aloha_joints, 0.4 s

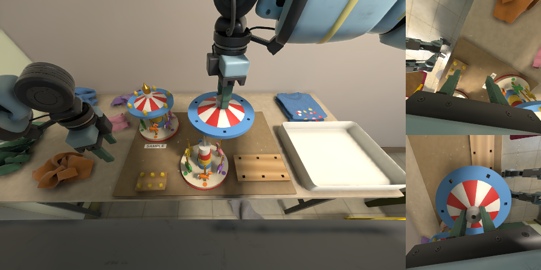R joints 138 20 -96 91 -67 92 -27, 479 -54 308, -1 1 -100, -99 -14 1, 30. L joints 116 64 -87 126 94 -93 -12, 400 282 186, -1 -1 -100, 96 29 -1, 58. Torso joints 432. Base. Head 0 51. Camera 176 0 535, 62 0 -78, 0 -100 0
[2.023, 1.122, -1.518, 2.191, 1.642, -1.627, -0.205, 0.53, 2.402, 0.343, -1.669, 1.592, -1.170, 1.605, -0.477, 0.27, 0.432, 0.000, 0.000, 0.000, 0.000, 0.898]

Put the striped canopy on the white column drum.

[2.023, 1.121, -1.517, 2.191, 1.642, -1.627, -0.204, 0.53, 2.425, 0.261, -1.649, 1.688, -1.140, 1.558, -0.247, 0.16, 0.431, 0.000, 0.000, 0.000, 0.000, 0.898]
